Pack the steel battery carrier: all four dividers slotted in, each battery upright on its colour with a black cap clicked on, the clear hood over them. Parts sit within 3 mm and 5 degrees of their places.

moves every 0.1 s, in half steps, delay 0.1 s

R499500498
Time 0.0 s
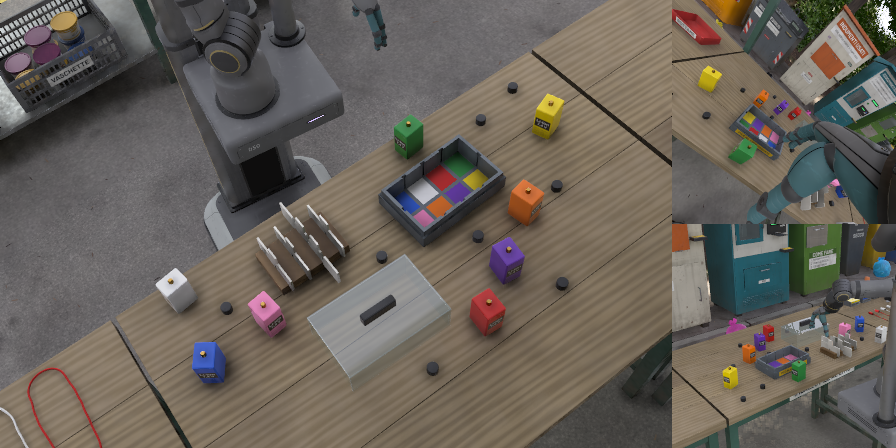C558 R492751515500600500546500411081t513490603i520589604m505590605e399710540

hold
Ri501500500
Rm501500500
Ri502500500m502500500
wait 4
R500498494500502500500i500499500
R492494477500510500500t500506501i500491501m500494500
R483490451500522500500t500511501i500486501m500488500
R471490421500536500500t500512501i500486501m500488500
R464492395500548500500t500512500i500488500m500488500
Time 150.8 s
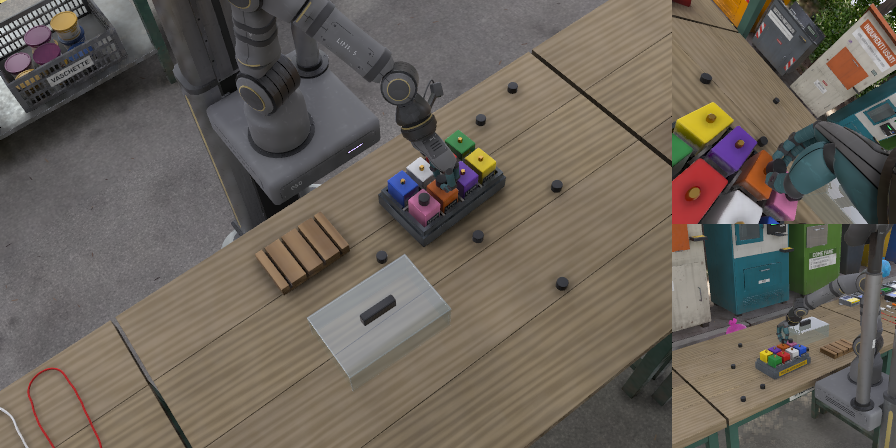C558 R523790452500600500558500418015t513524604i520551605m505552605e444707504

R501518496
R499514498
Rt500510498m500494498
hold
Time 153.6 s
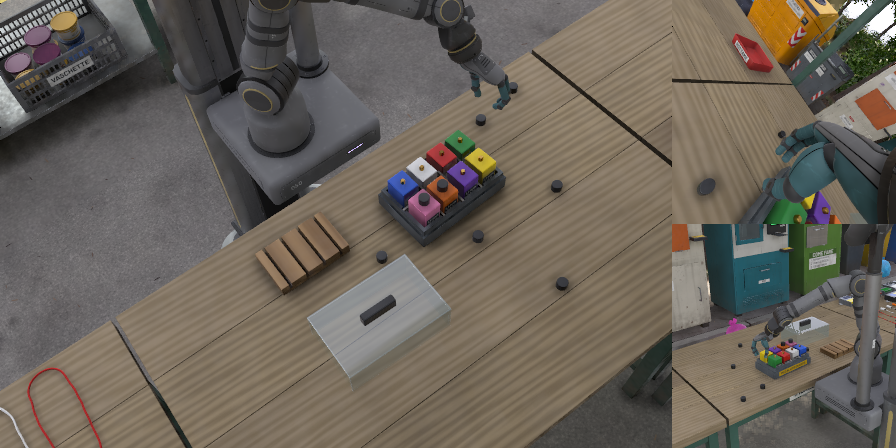C558 R551785498499600500580500440032t513517604i520562605m506561605e456709503

R553564595501482498500
R550572586501482498500
R546576583501484498500
R542574571502484501500
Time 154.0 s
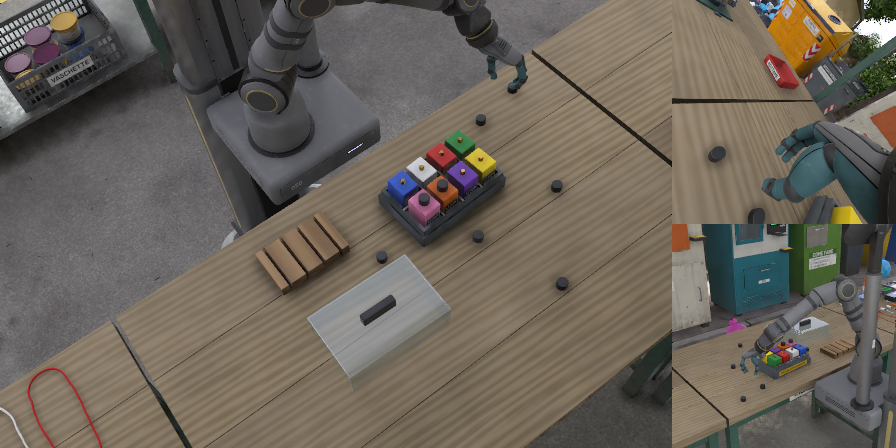C558 R560793514500600500586500449032t513517604i520562605m506561605e470714504

R532566555502488501500
R519548533
hold
R501508502
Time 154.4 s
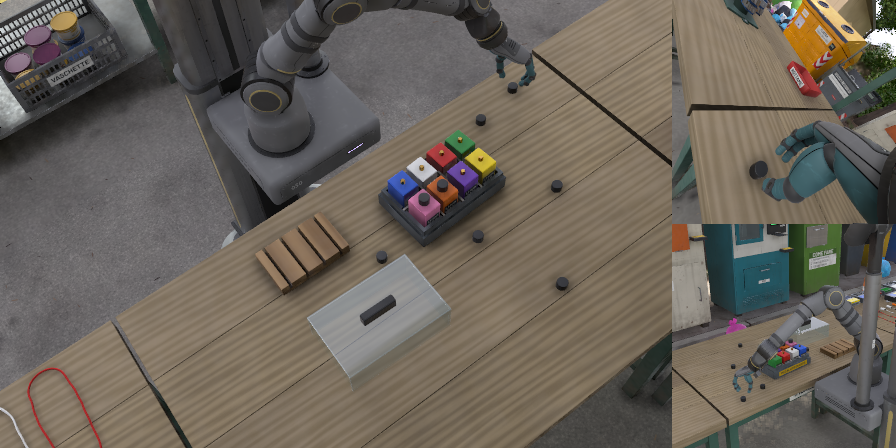C558 R568807527499600500590501457032t513517604i520562605m506561605e481721506

hold
hold
R501512498
R500524500
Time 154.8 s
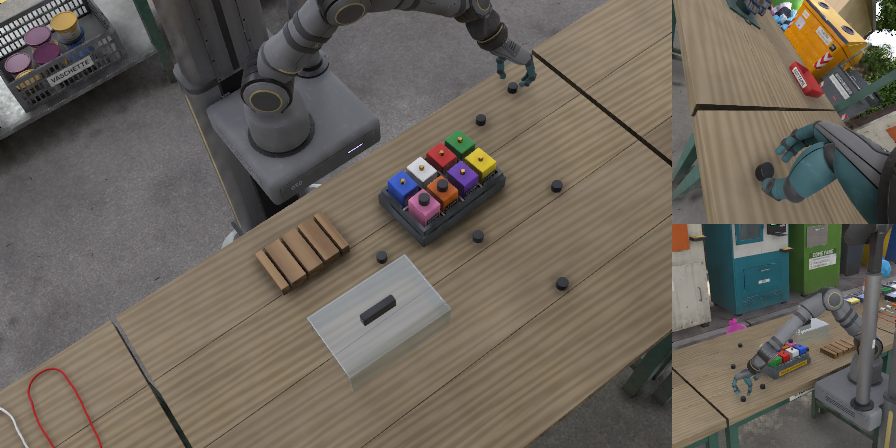C558 R568808528500600500590500457032t513517604i520562605m506561605e482722507

R500534500
R498532499
R499520498
hold
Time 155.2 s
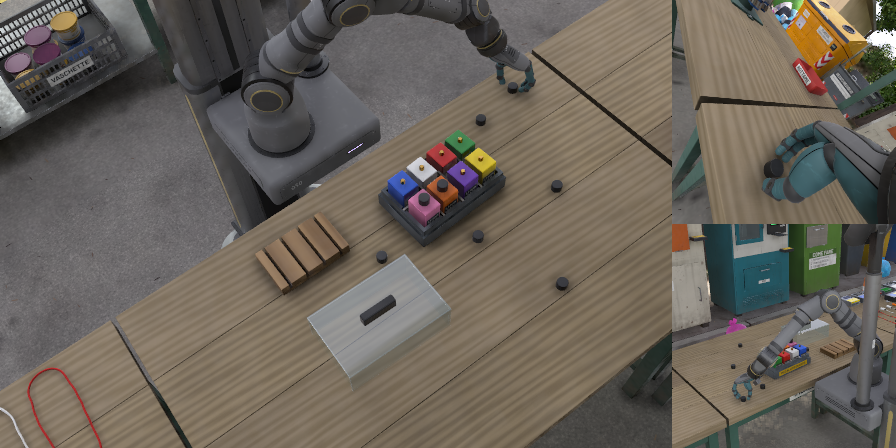C558 R568814528500600500590500457032t513517604i520562605m506561605e484724507

hold
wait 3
Rt500505500i500496500m500495500
hold
Ri500496500m500495500
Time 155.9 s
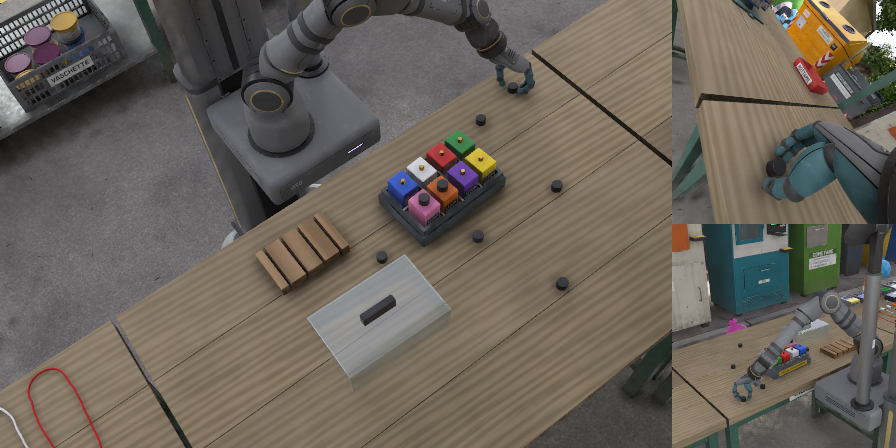C558 R568815528500600500590500457028t513519604i520560605m506559605e484724508

Rt500504500i500496500m500495500
Rt500503500i500496500m500495500
Rt500503500i500496500m500495500
Rt500499500i500496500m500499500
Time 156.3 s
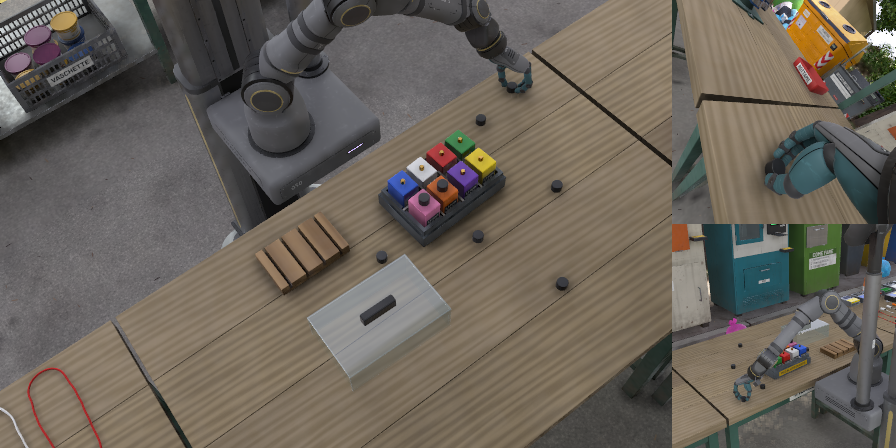C558 R568814528500600500590500457019t513523604i520555605m506554606e484724508

Ri500496500
Ri500495500m500501499
Ri500497500
Rt500505499i500499499m500497499
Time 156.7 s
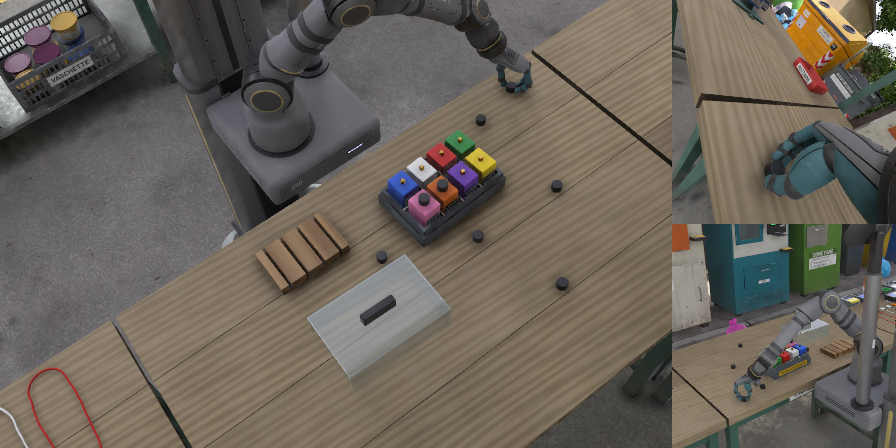C558 R568814528500600500590500457019t513521604i520551605m506553605e484724508

Rt501508498i499499499m499495499
R498486493t501507499i499500499m500496499
R494464484i499498499
R486436469501502498500t500507499i500497499m500497499
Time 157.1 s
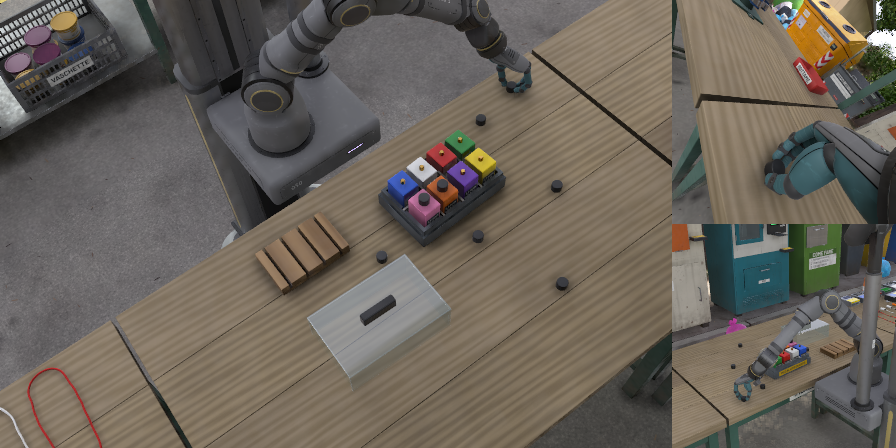C558 R568813528500600500590500457017t513523604i520552605m505552605e484724508

R477418449500504500500
R473406436500506500500
R472402427500506500500
R466408417500506500500t500508498i499496499m500496498
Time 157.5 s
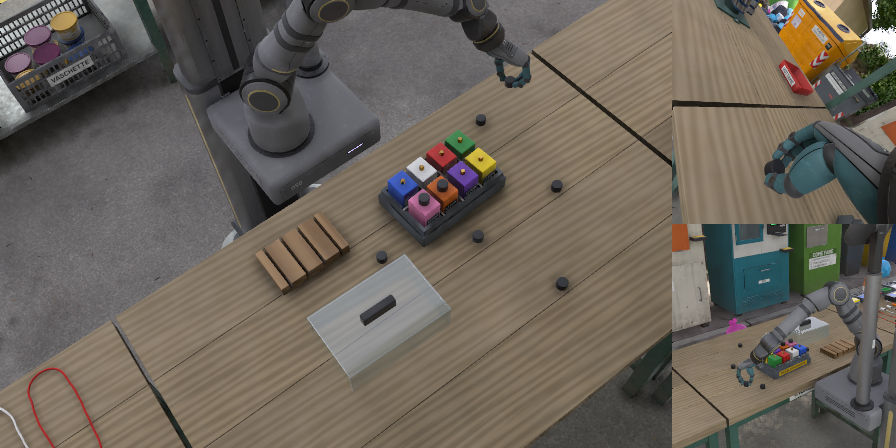C558 R565801521500600500590500456016t513523604i520552605m505552605e476717504

R461422405500508500500t500509498m500495498
R454446388499510502500t500508498
R451470377499510502500t501509498
R448488368499510502500t501510497i499496499
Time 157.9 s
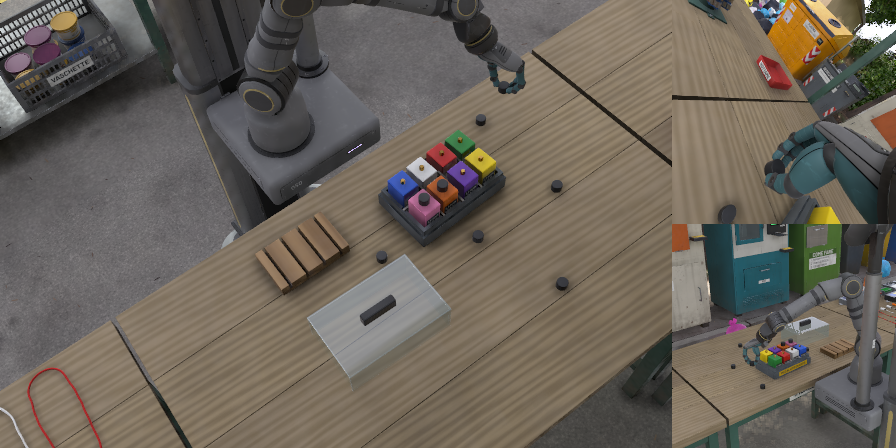C558 R558787502500600500587500451016t513523604i520551605m506552605e462711502

R446498365500510500500
R445502369500512500500
R449504376500510500500
R457510398500508500500
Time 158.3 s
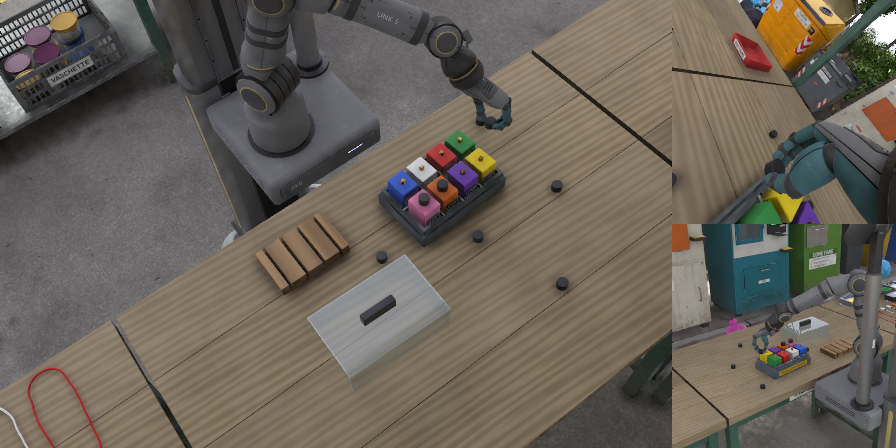C558 R549786482500600500584500446016t513524604i520551605m506552605e454708501

R470522426500506500500
R483524458
Rt500508498
R498506493t500506499i500497499m499496499
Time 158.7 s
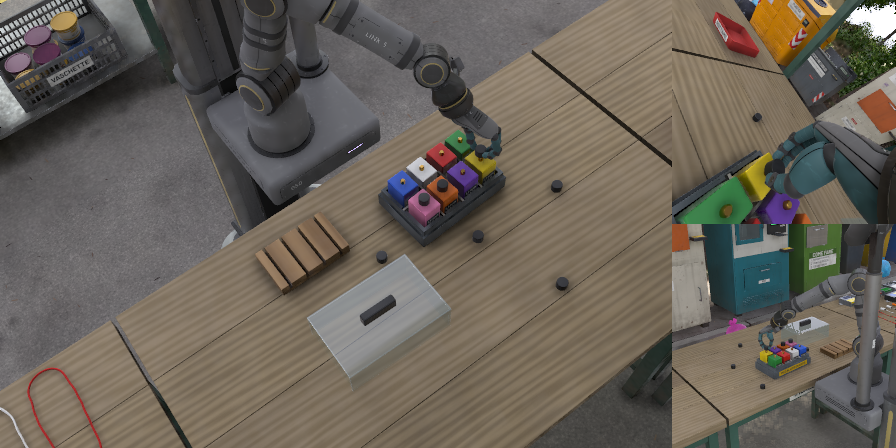C558 R543790467500600500582500443016t513524604i520552605m506552605e452708500

hold
hold
R501506498498500501500t500507498
R503512497
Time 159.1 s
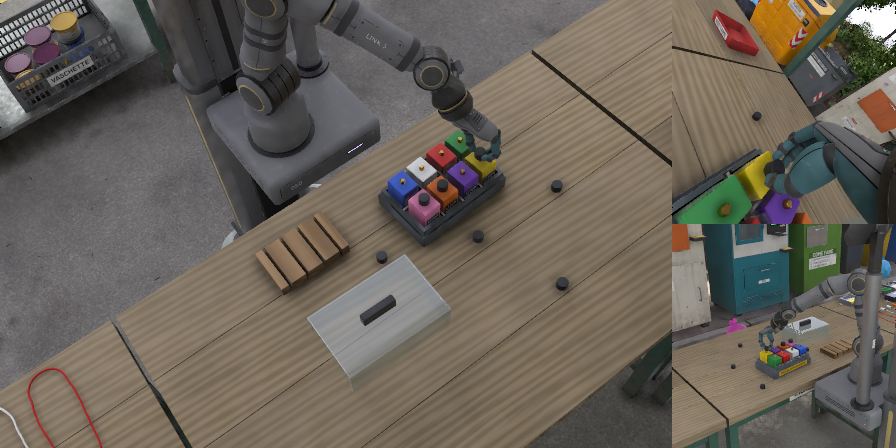C558 R543790467500600500582500443016t513523604i520551605m505552605e452708499

R503518497
R501516498
R499512498
hold
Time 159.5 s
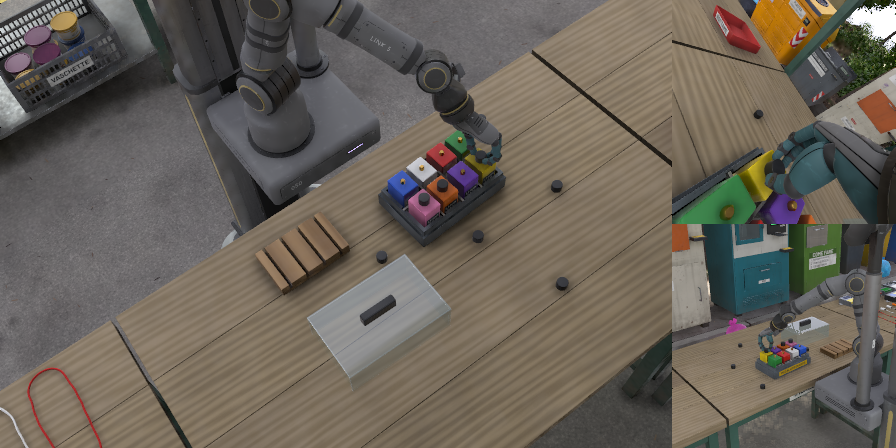C558 R544793467500600499582500443016t513523604i520551605m505552605e454709499

R499502498
Rt500508498i499497499m500496498
Rt500509498i499496499m500495498
Rt500507498i499497499m500496498
Rt500502500i500499500m500499500
Rt500499500i500501500m500501500
Rt500499500i500502500m500502500
Rt500498500i500502500m500502500
Rt500497500i500503500m500503500
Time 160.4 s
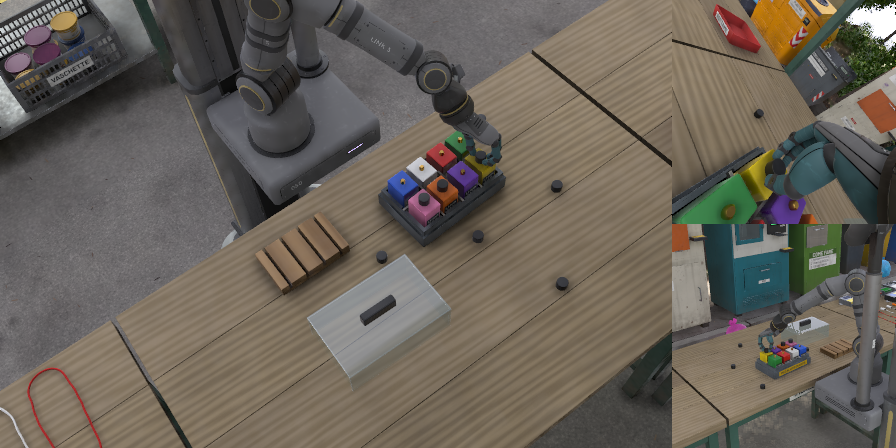C558 R543793467500600499582500443019t513522604i520553605m505553605e454709498

Rt500494500i500507500m500507500
Rt500496500i500507500m500507500
Rt500498500
Ri500503500
